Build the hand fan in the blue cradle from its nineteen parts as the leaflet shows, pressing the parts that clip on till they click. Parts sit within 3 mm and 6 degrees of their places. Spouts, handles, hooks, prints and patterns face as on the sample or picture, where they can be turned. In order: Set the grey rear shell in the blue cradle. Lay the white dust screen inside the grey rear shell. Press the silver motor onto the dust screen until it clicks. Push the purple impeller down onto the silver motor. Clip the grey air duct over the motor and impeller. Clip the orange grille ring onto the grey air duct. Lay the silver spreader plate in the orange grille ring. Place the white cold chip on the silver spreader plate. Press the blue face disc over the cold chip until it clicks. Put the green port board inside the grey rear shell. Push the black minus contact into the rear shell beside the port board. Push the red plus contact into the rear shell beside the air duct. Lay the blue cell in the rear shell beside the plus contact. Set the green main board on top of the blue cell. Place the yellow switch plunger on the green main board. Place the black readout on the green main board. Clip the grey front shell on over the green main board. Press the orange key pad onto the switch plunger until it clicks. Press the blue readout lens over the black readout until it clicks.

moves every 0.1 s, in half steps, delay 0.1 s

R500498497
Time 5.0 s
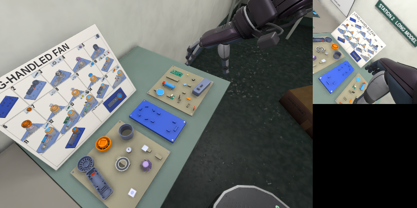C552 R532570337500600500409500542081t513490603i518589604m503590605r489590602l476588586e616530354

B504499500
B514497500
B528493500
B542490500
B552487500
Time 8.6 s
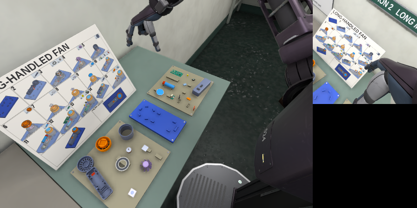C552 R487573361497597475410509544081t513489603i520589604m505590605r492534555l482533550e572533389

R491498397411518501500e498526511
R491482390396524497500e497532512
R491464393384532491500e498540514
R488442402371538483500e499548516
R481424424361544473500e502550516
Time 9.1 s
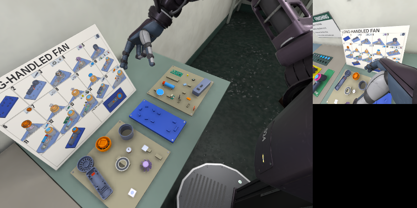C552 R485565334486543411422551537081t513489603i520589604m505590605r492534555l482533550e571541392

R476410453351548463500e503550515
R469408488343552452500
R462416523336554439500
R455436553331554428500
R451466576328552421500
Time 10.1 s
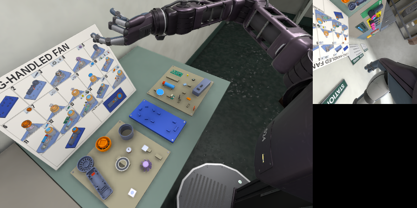C552 R467556358408498538462502408081t513489603i520589604m505590605r492534555l482533550e573560396

R539636526367556417500
R556632506384556419500
R567622490399554423500
R573604481416552430500
R575588477430548435500
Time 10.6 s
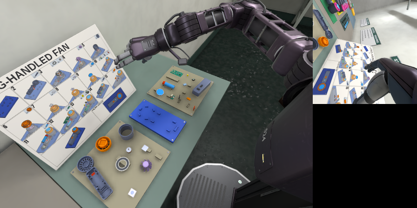C552 R482591359458586528414472457081t513489603i520589604m505590605r492534555l482533550e574565396

R571568475446542443500e506518501
R562552477460534452500
R550536480471526464500
R537524486481518474500
R520510490489510486500
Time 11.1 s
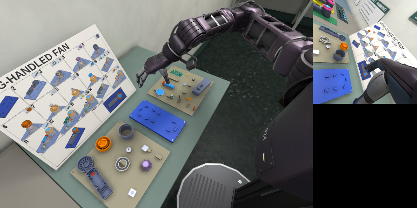C552 R497604354497600502401497488081t513489603i520589604m505590605r492534555l482533550e575568396

hold
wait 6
R500498497
hold
hold
R497486492500494500500
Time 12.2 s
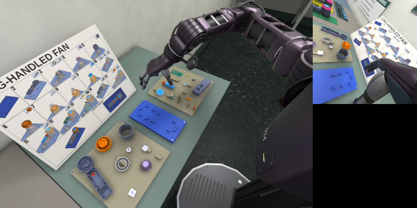C552 R498604353500600500401500490081t513489603i520589604m505590605r492534555l482533550e575568396

R490476483500490500500t500505501i500493501m500494500
R472478456500484500500t500512501i500485501m500488500
R454492427502480499500t500513501i500486501m500488500
R438504406502476499500t500512500i500490500m500488500
R431514399500476500500t500505500i500496500m500495500
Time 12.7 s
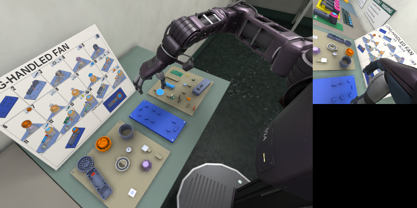C552 R490601341500600500403500476059t513503605i520573606m505576605r492534555l482533550e561567392

R431518397498476501500t500505500i500498500m500495500
R434520397498476501500t500505500m500498500e403512442
R433520395500476500500t500510500i500496500m500496500r500500498l500500499e405508436
R433520398501476502500t500503500i500499500m500498500r500499500l501500500e415510431
R431518397500474503500t500498500m500499500r500500501e420510425
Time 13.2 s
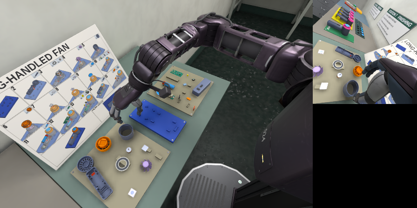C552 R473606316501600500410501457045t513512605i520569606m505570605r492534554l482533549e537570377

R433518398500476503500r500500501l500500501
R434520397500476500500m500501500
R434522397500476500500
R433526398500476503500
R438532406500478503500
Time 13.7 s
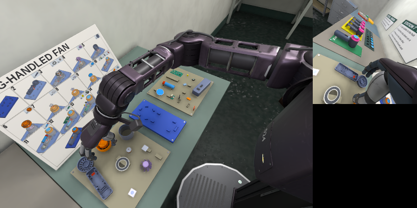C552 R456611292501600500421501439049t513509605i520570606m505571605r492534556l482533550e520573355

R456534433500480503500
R477534462498484501500e485510456
R491522487500490503500e493498483
R498508497e496496495
hold
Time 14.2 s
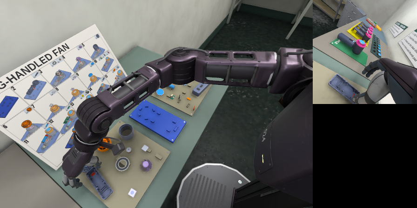C552 R450617282500600500429500430049t513509605i520570606m505571605r492534556l482533550e515575343

R502500499500500500500
hold
hold
R502526499
R503556500
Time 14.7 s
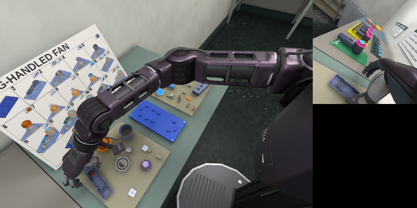C552 R450619282500600500429500430049t513509605i520570606m505571605r492534556l482533550e516576343

R501578502
R500578500
R502562499
R502540499
R502516499
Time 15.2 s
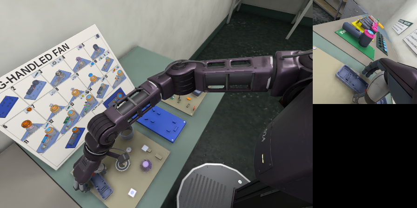C552 R450635282500600500429500430049t513509605i520570606m505571605r492534556l482533550e517585341

hold
hold
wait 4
R503498500
hold
hold
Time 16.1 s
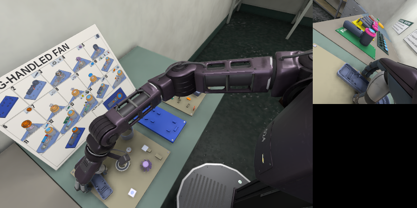C552 R450635283500600500429500430049t513509605i520570606m505571605r492534556l482533550e517586342

hold
Rt500505500i500496500m500495500
hold
Rt500505500i500496500m500495500
Rt500504500i500495500m500495500
Rt500504500i500495500m500495500
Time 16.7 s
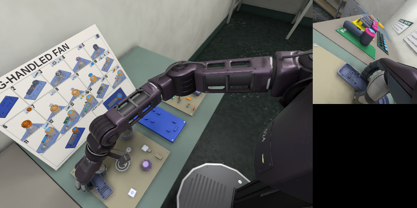C552 R450635283500600500429500430040t513513605i520566606m505566605r492534556l482533550e517586342

Rt500504500i500494500m500495500
Rt500504500i500494500m500495500
Rt500499500i500496500m500499500
Rt500507499i500497499m500497499r500500499l500500499
Rt501515497i500495498m500495498r500500498l501500498
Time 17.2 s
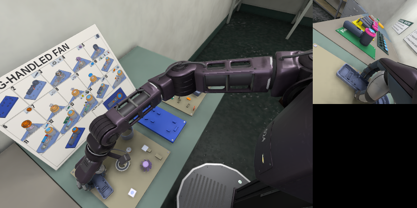C552 R450635283500600500429500430033t513515605i520560606m505561606r492534556l482533550e517586342

Rt502521495i499492498m500492497r500500497
Rt502519495l501500498
Rt501519495i499490498m500491497r500500498l500500498
Rr500500498l500500498
Rr500500498l500500498
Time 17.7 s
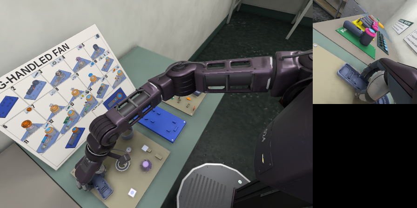C552 R450635283500600500429500430029t513518604i520560605m506560605r492534552l482533547e517586342

hold
R502494499r500500498l500501498
R502486499
R505468504500498500500
R513448511500496500500t502518495r500501498l500501498
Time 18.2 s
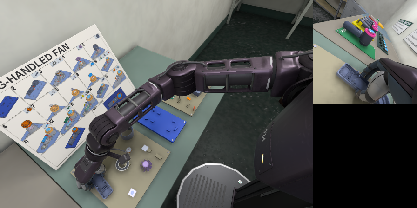C552 R450634283500600500429500430029t513518604i520560605m506560605r492533549l482534545e517584342

R531438529500494500500e509464553
R552446554500492500500e525466581
R572466574500492500500
R582484584500492500500t502518496r499501499
R586496586500494497500
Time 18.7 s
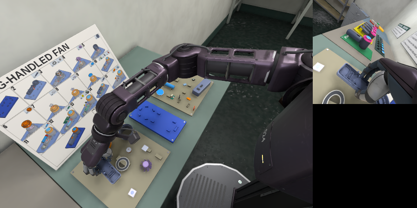C552 R461623294499600500433499426029t513518604i520560605m506560605r492534548l482535543e525579362

R586502586500494497500
R584502584499492498500
R586502586500492500500
R584502584502492499500
R584504584502494499500e596490566
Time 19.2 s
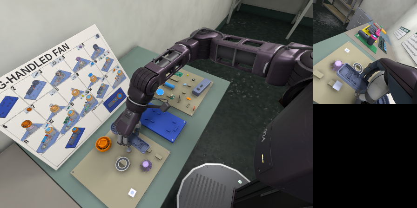C552 R481623316499600500437499422030t513518604i520560605m506560605r491535547l482535543e545580382

R583508583500494497500
R580514582499494498500
R568522569499492498500
R546530546
R523528521502496499500
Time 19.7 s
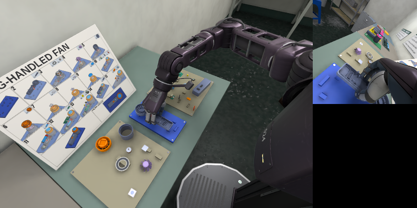C552 R500626335499600499441499419030t513518604i520560605m506560605r491535547l482535543e567579393

hold
hold
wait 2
R500500497
R500506497
R500518497501500502500
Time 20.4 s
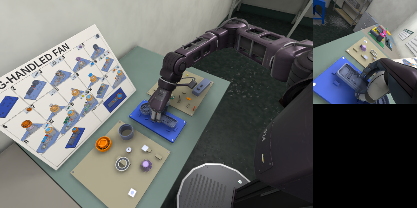C552 R502629337500600500442500418030t513518604i520560605m506560605r491535547l482535543e568580393

R499524498
R499520498
R500514497
R502510499
R502506499
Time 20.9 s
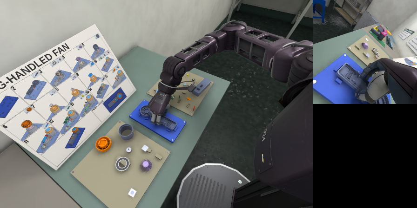C552 R501633337499600500442500418030t513518604i520560605m506560605r491535547l482535543e568582393

hold
hold
R500500497t503518495r500501500
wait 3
R500500497
hold
hold
Rt501509498i499495499m499495499
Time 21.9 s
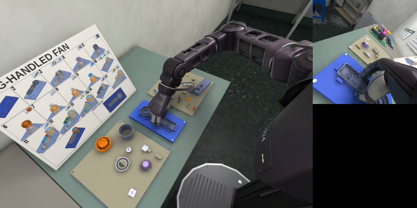C552 R501634337499600500442500418031t513516604i520560605m505560605r491536547l482535543e568582393

Rt499500500i500499500m500499500
R500500497t500498500i500502500m500502500
Rt500497500i500504500m500504500
Rt501494500i500508500m500507500r500500501l500500501
Rt500495500r500497503l501498502
Rt500497500i500504500r500498505l500498504
Rr500499503l500499503
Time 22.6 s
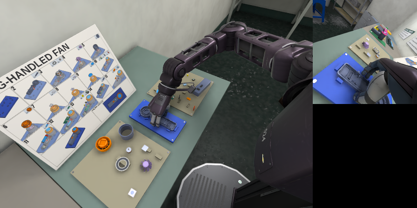C552 R501634337499600500442500418045t513510604i520568606m506568605r491534550l482533545e568582393

R500494497r500500502
R500484497r500500502l501500501
R502482499l501500501
Rr500500502l500500501
R500496497r500500502l500500501
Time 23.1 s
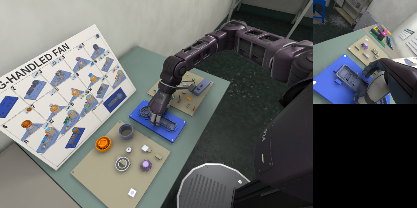C552 R502632337499600500442500418045t513510604i520568606m506568605r491534553l482533548e568581393

Rl500500501
Rr500500502l500500501
Rl500500501
Rt500498500i499503500m499496498
Rt500492501i497510501m499485490
Rt500485500i496515500m499474476
Rt500483499i495514499m500475465l501500501
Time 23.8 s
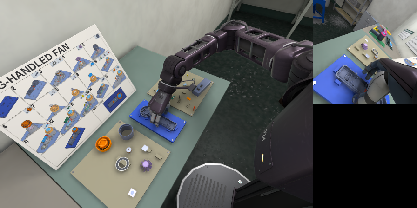C552 R502632336499600500442500418050t513502605i518579606m504551594r492534556l482533549e568581393

Rt500487498i495510497m501487471
Rm501495483
Rm500499493
Rm500499497
Ri500501500
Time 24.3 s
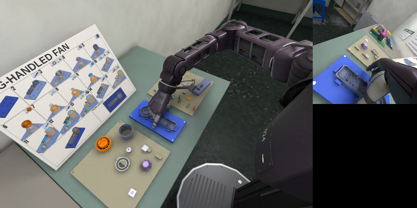C552 R502632336499600500442500418061t513489603i513589603m505537563r492534556l482533550e568581393

hold
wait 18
R494484492500504500500
R485468479500506500500t500506501i500494501
R462462451500510500500t500511498i499486495e447486485
R441470424500512500500t500515492i500484489e415490468
